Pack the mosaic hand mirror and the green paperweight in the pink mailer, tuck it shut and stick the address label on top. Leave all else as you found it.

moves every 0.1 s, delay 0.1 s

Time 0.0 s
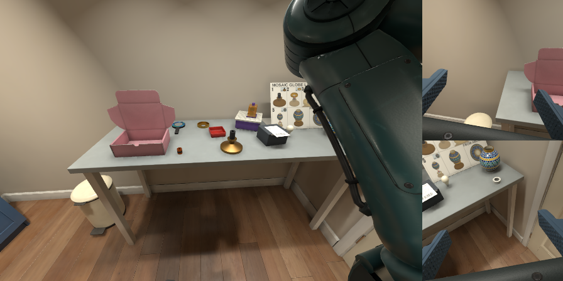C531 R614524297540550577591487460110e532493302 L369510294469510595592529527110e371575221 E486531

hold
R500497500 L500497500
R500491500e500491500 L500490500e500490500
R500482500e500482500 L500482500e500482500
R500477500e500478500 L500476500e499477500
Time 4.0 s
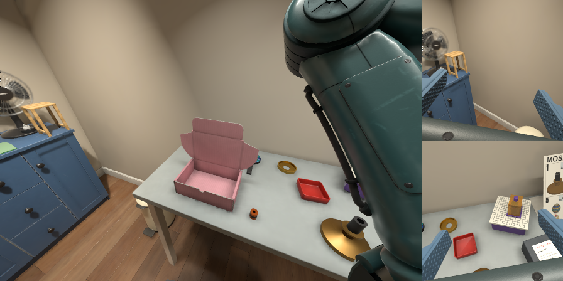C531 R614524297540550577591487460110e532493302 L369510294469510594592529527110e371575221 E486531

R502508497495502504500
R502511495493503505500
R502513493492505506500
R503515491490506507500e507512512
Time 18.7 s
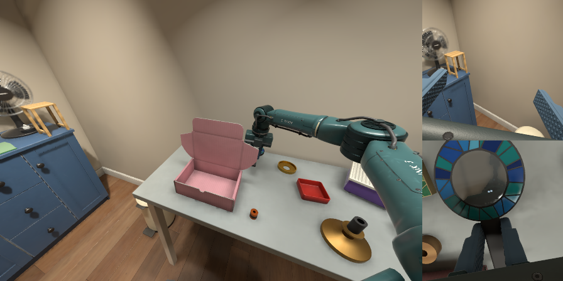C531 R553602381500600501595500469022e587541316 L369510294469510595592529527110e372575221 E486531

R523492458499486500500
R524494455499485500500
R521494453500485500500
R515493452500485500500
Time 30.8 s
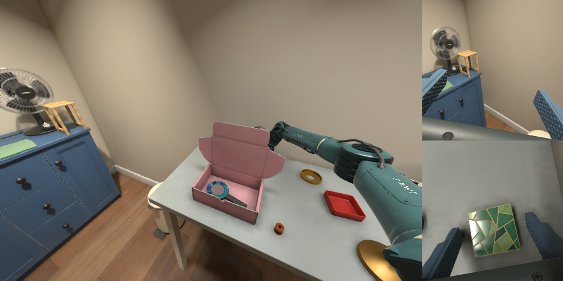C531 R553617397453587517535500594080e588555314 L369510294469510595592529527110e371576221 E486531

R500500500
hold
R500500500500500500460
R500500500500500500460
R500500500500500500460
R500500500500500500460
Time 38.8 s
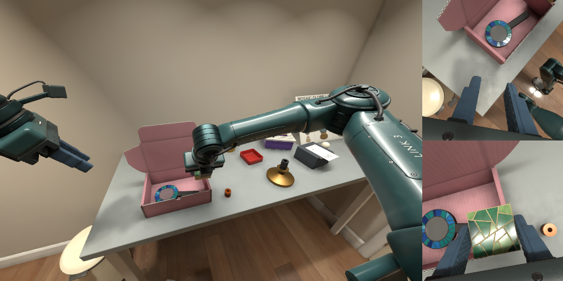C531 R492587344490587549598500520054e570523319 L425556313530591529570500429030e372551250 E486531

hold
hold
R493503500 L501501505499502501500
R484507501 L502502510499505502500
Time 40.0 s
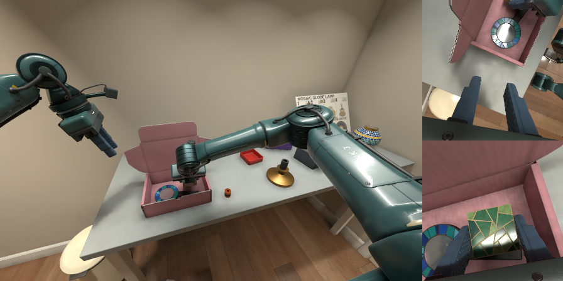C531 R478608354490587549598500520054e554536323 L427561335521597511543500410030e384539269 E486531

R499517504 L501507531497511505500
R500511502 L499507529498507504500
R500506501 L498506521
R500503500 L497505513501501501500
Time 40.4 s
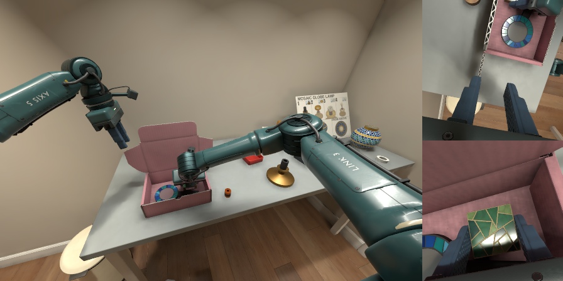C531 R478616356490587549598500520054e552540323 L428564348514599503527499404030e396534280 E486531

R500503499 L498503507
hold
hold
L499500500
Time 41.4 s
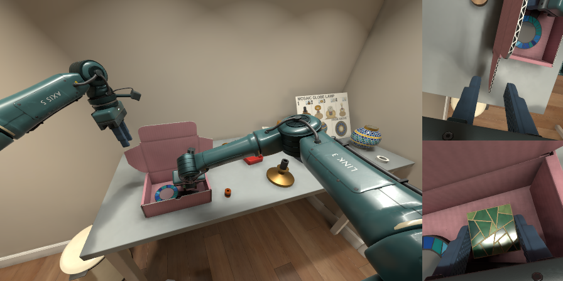C531 R478616357490586550598499520054e551541324 L427565352513599503527500404030e399534282 E486531

R500500500500500500513
hold
hold
hold
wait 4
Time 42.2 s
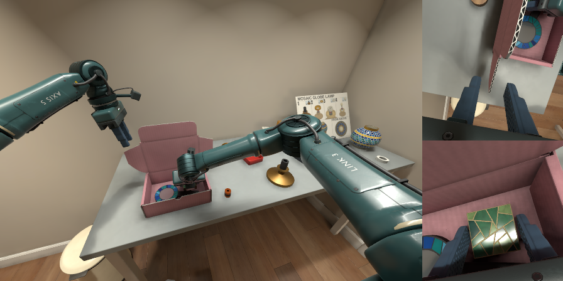C531 R478616357491586550598499520064e551541324 L427565352513599504527500404030e399534282 E486531

R500499500
R500497499499500501500
R501492497498499500500
R502484494498497499500
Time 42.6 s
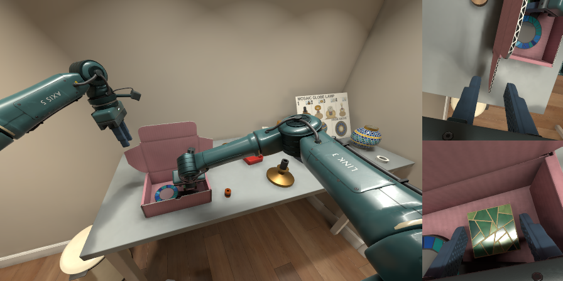C531 R478616356490586550598500520067e552540324 L427565352513599503527500404030e399534281 E486531

R502478490499493498500
R503476485499488498500
R504475483498484497500
R504475482498482496500
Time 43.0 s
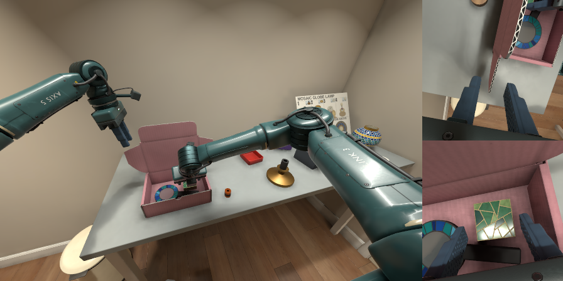C531 R478607352487587547595498530067e556535323 L427565352513599503527500404030e399534282 E486531

R505475483498482495500
R508476488497482496500
R513476495497482496500e521485494
R517477502497482496500e522487493
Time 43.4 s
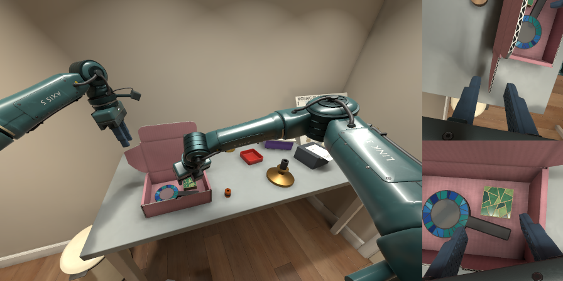C531 R481596345481590539583494555067e563528322 L427565352514599503527500404030e399534282 E486531

R518477507498482496500
R519478509498482496500
R520479510498482495500
R520478509498482495500
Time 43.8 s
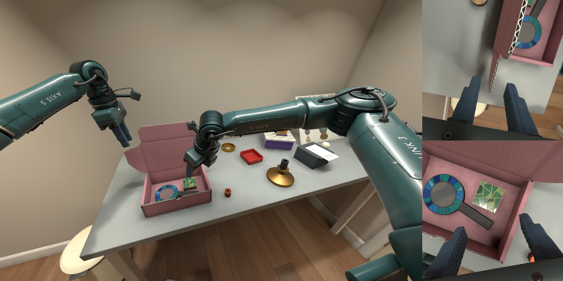C531 R488587347477593529565492575067e573524318 L427565352513599503527500404030e399534281 E486531

R520478509498482496500
R521478509498482496500
R521478509497482495500
R520478509497482495500
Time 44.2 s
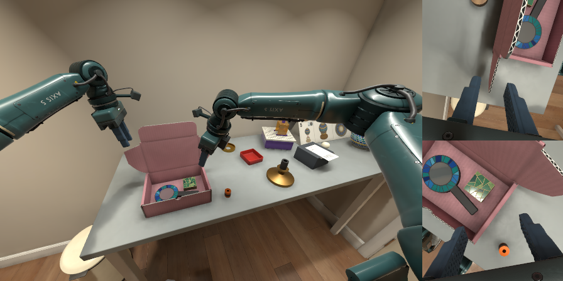C531 R497577351476595520542492590067e581523316 L427565352513599504527500404030e399534281 E486531

R520479510498482496500
R519479510498482496500
R514482511498481496500
R504488514498481495500
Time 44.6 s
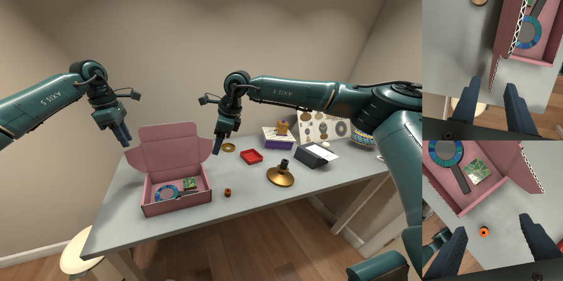C531 R506567355478597509516494599067e583522314 L427565352513599504527500404030e399534282 E486531

R494494518498482495500
R485499521498483496500
R482503523498484496500
R483505525498487497500
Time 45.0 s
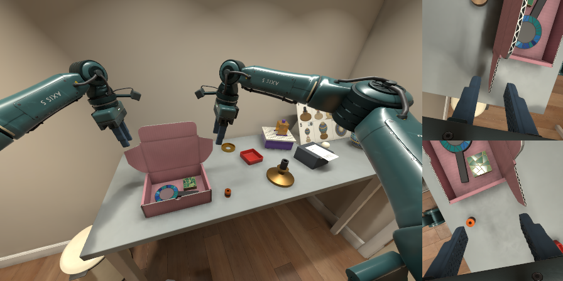C531 R505564362483599500488498599067e573521318 L427565352513599504527500404030e399534282 E486531

R487506523499492498500
R492505518
R497504512501499500500
R499502506
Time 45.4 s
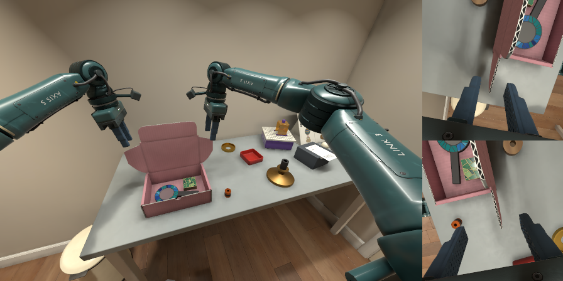C531 R499566371487599495475501597067e558523321 L427565352513599504527500404030e399534281 E486531

hold
hold
hold
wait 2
R500500501
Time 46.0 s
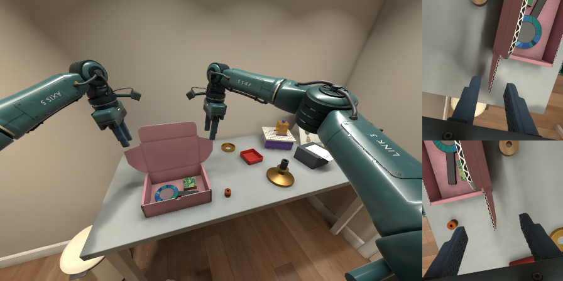C531 R499566373486599496475500597067e557524321 L427565352513599503527500404030e399534282 E486531

hold
hold
R499503499500500499460 L501503500500500500495
R499507499 L501507501500499500500
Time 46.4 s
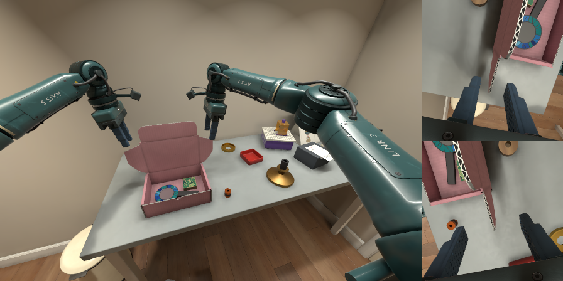C531 R499566373486599496475500597067e557524321 L427565352513599504527500404030e399534282 E486531

R499512499500499500500 L501513501
R499516499 L502516501
R499518499 L502517501
R498517499 L502517501
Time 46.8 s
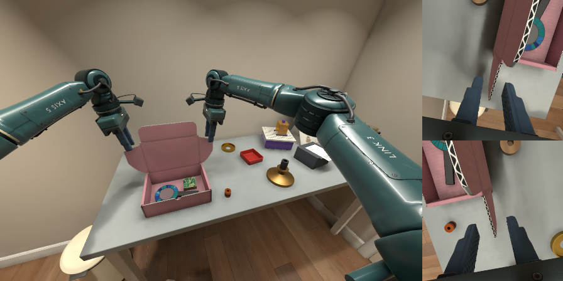C531 R498572372487599496474500597032e557526322 L427571352513599504527500404025e398537281 E486531

R498513499 L502515501
R498510499e500501500 L501510500
L501505500
R499501500
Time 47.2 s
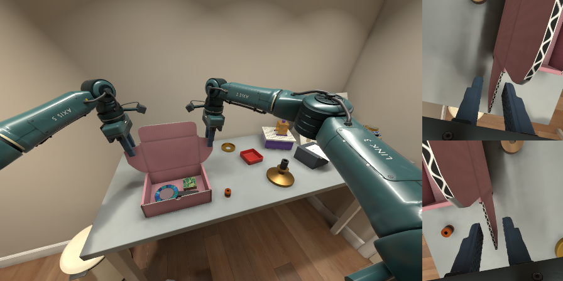C531 R498577372487599496474500597027e558528322 L428576352513599503527500404025e398540281 E486531

L500500500
hold
R500500500500500500474 L500500500500500500475
hold
hold
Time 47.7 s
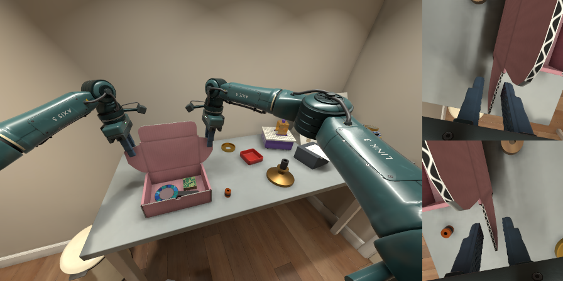C531 R497577372487599496474500597021e558528322 L428576352513599504527500404018e398540281 E486531

hold
hold
hold
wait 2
R501500499500503500500 L500500499500497500500
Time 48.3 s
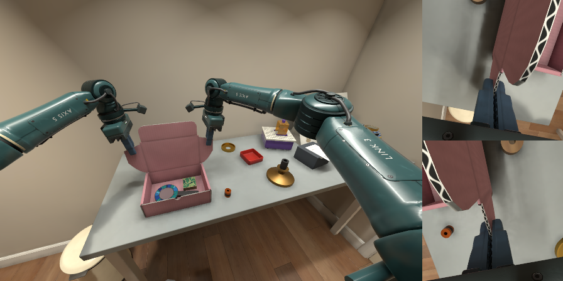C531 R498577372487599496474500597002e558528322 L428576352513599504527500404002e398540281 E486531

R501500497500506500500 L500500498500493500500
R502500495500511500500 L501500496500489500500
R502500494501515500500 L501500495500485500500
R502500493501517500500 L502501494501482501500
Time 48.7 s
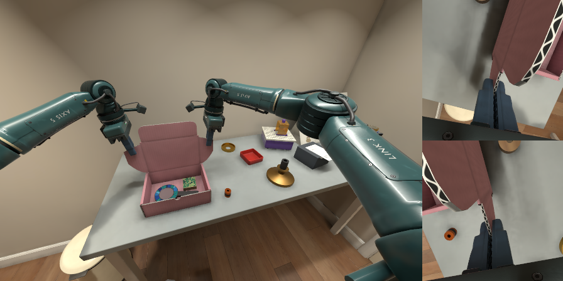C531 R498577371487599498483500599002e560527322 L428576351513599505536500407002e396540280 E486531

R502500493501518500500 L502501493501481501500
R501500492502519500500 L503501492501481501500
R501501492502519500500 L504501492501481501500
R501501491502519500500 L504501492502481501500
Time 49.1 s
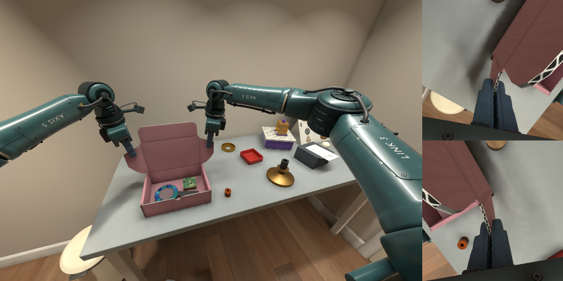C531 R498577368486599504509497600002e565525321 L430576349510599511560503420002e392541277 E486531

R500501491502519500500 L504502493502481501500
R500501491502519500500 L505502493502481501500
R500502491502519500500 L505502493502482501500
R499502491502519501500 L506503493502482500500
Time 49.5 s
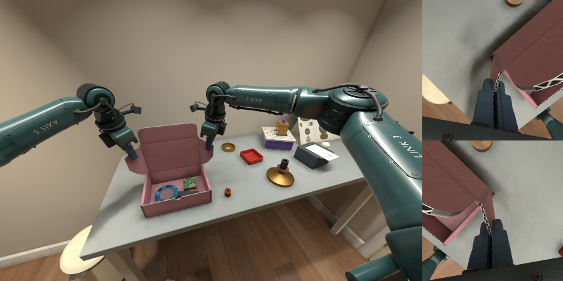C531 R498578364486598512537494593002e569524319 L432577346506598518580506440002e390542275 E486531

R499503491502519501500 L506503493502481500500
R499503491502519501500e501491497 L507504493503481500500
R498503491502518502500 L507504494503482500500
R498504492502518502500 L507505494503482499500
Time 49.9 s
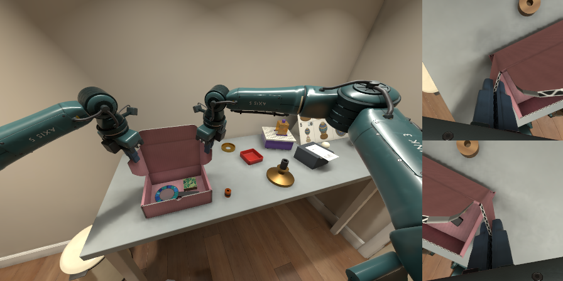C531 R497579360487597521561492579002e572521318 L434577343501597524593508465002e388543273 E486531

R498504492502518503500 L508505494503482499500
R497504492501518503500 L508506495503483498500
R497505492501518504500 L508506495504483498500
R497505492502518505500 L509507495504483497500
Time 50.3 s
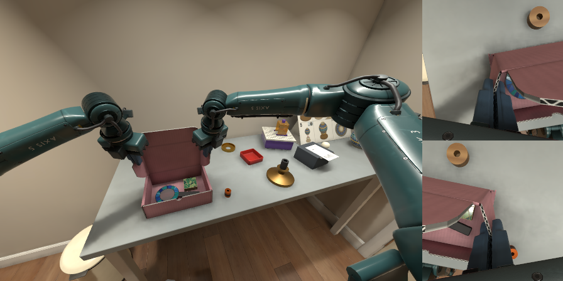C531 R496580357488595529580492559002e572519317 L437578341495595531599508491002e387544273 E486531

R497505492501518505500 L509507496504483497500
R496506493501518506500 L509507496504483496500
R496506493501517506500 L509508496504484496500
R497507492502515507500 L509509496506486496500
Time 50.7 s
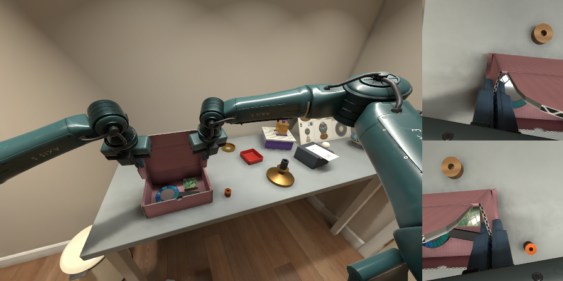C531 R494581354489592538593497536002e572518317 L440579339490592538598503518002e387545273 E486531

R498509492505512507500 L509511495508489497500
R500512491508508507500 L507514494510494499500
R502514490511504506500e503502500 L506517493512498501500
R503516490513500504500e501504501 L505519492514501503500
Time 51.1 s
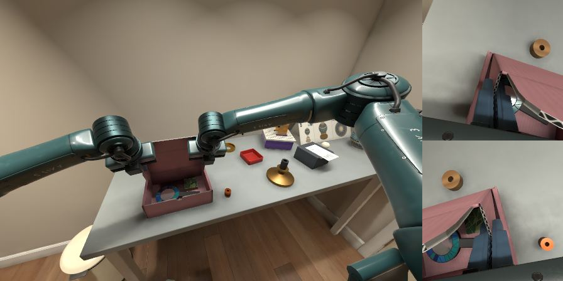C531 R493584351487585551598504519002e572518317 L442582337484585550593496535002e387548272 E486531

R503517490514498503500e500508503 L504520492514503505500
R503516492514496502500e499511504 L502520494512504506500
R503514493513495501500e498511504 L501518495510505507500
R502511495509495500500 L500515497506505506500
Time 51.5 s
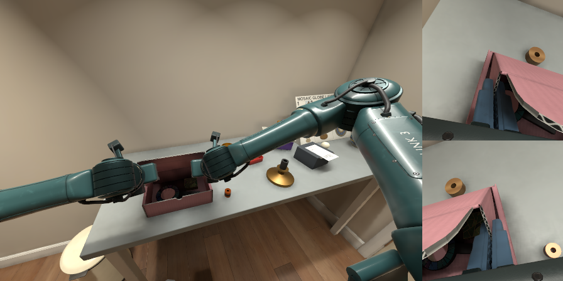C531 R495589348482569570598503521002e572521318 L443588333479569570594495532002e384554269 E486531

R501507496505496499500 L500511499503504505500
L500508500
hold
hold
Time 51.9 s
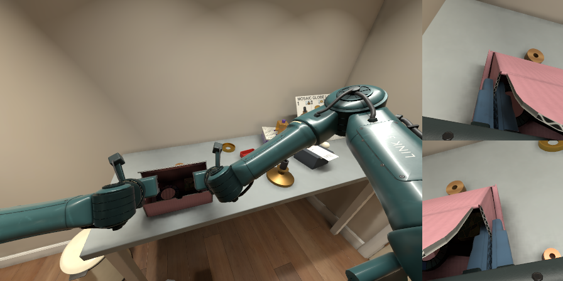C531 R496592346480560577597499525002e570524319 L443590331479560577596499527002e383556267 E486531

R500500500500500500500
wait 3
R500500500500500500500
hold
hold
